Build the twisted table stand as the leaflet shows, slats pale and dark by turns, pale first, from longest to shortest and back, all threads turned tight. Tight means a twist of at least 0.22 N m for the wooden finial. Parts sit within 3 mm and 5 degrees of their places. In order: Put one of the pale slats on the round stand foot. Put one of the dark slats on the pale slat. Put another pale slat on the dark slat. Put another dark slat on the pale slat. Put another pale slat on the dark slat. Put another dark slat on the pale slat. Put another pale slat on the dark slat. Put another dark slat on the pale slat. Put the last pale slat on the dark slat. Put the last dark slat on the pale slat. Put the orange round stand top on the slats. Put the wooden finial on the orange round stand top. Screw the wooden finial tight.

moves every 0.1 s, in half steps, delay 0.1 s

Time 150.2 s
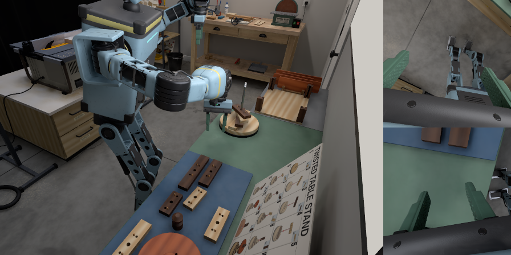C535 R529646451497596473401500513054e486577404 L513587577501600500488500401110e498556648

R473514396500524500500e432502442
R473514396500524500500e431502447
R475512395500524500500e431502456
R475514395498524501500e434500461
R474514397498524501500
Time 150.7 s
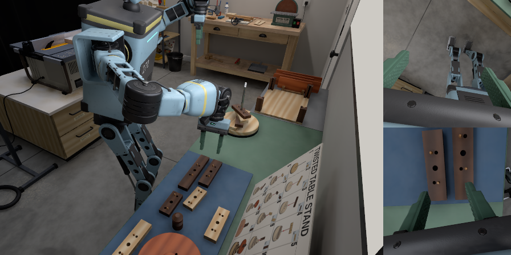C535 R522650422491596475406500535054e468577390 L513587577501600500488500401110e498556648

R474514397500524500500
R476510401500522500500
R477512412500520500500
R482510428500516500500
R487506448498512501500
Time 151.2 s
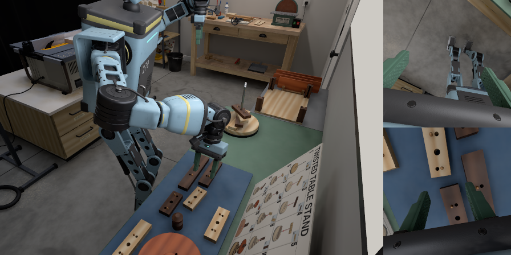C535 R516653397486596478415500552054e454579384 L513587577500600500488500401110e499556648

R493504467497508499500
R498502485499504498500
R499500494
hold
hold
